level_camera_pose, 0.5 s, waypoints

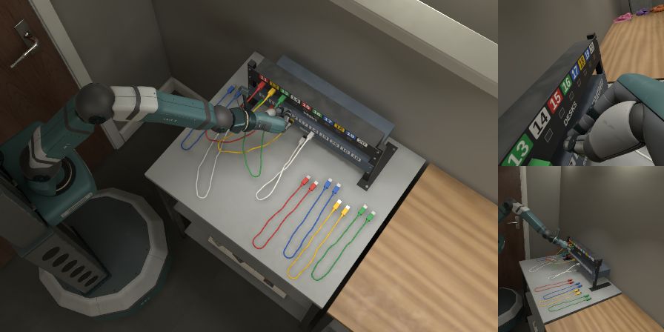R 97 1471 791, 50 54 68, 79 4 -61, 0, tips 15 39 125, 17 50 125, 6 44 69. Base. Camera 2480, -1 92 38, 100 1 0
R524868448550554568579504439000t500500500i500500500m500500500 B500500500

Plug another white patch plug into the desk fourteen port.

R525868452548554569580504440000t500505499i500499500m500499503
